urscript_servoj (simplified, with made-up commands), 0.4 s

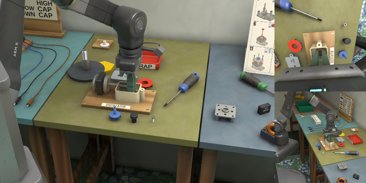R joints 70 34 90 0 56 -118, 165 -466 53, 1 0 -100, -75 66 0, 11. Torso joints 355. Base. Camera -702 -4 700, 73 -40 -56, -49 -87 -1
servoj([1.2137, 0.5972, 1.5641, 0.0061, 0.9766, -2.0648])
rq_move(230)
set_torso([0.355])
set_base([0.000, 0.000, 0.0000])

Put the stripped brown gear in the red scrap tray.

servoj([1.2123, 0.5602, 1.5308, 0.0061, 1.0477, -2.0633])
rq_move(236)
